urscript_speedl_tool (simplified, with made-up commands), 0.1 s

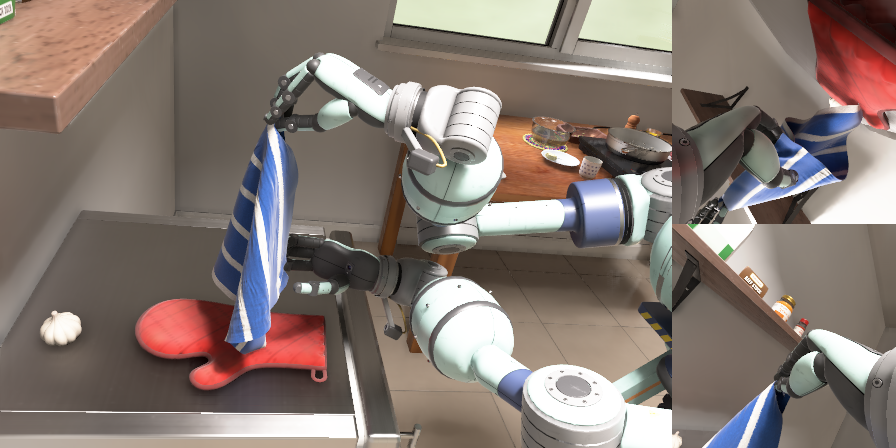R -35 221 600, -72 64 27, -59 -77 23, 0, tips 15 40 125, 22 50 126, 5 48 125, -12 47 122. L 1 457 606, -72 -21 -66, 67 -1 -74, 41, tips 15 -19 124, 21 -75 125, 4 -74 126, -13 -75 122. Camera 614, 8 51 86, 99 -15 0

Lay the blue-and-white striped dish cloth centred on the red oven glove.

right: speedl(in_tool([0.000, 0.000, 0.000, 0.00, 0.00, 0.00]), a=5)
right: rq_move(255)
right: set_thumb([0.000, 0.000, 0.000])
right: set_index([0.000, 0.000, 0.000])
right: set_middle([0.000, 0.000, 0.000])
right: set_ring([0.000, 0.000, 0.000])
left: speedl(in_tool([0.001, 0.006, -0.010, 0.00, 0.00, 0.00]), a=5)
left: rq_move(172)
left: set_thumb([0.000, 0.000, 0.000])
left: set_index([0.000, 0.000, 0.000])
left: set_middle([0.000, 0.014, 0.000])
left: set_ring([0.000, 0.011, 0.000])
